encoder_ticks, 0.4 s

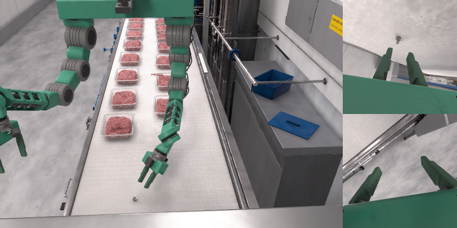R joints 19 33 26 62 129 148 -147, 601 -405 1245, 18 9 -98, 94 -32 14, 104. L joints -9 -28 55 60 50 -72 148, 492 49 994, 37 -50 -78, 80 60 0, 36. Torso joints 522. Base. Camera 1502 134 2000, -84 4 -54, 5 100 0
2264,2429,2339,2756,3515,3733,381,104,1943,1730,2679,2734,2616,1226,3728,36,522,0,0,2048

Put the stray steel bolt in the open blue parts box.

2264,2430,2339,2755,3515,3733,380,104,1933,1747,2665,2716,2608,1251,3722,36,522,0,0,2048
